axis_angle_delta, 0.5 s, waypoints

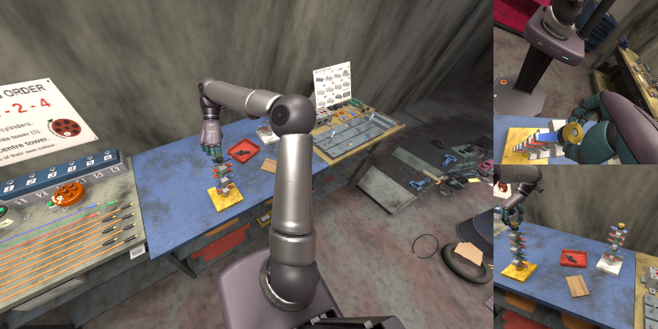R 505 70 1153, 0 0 -100, -95 31 0, 26, tips 15 26 124, 24 66 126, 6 67 125, -10 41 63, -21 40 57. Base. Head -19 48. Camera 17 128 1638, 63 -22 -75, -33 -94 0

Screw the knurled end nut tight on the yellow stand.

position: 0.0 0.1 0.0; rotation: 0.00 0.00 -1.00 66.3; gripper: 1.1; thumb: 0.2 2.1 -0.6; index: -0.2 -1.3 -0.4; middle: 0.0 -1.2 -0.4; ring: 0.0 0.0 -0.5; little: 0.0 0.0 -0.3
base: 0.0 0.0 0.0
head: 0.1 0.0
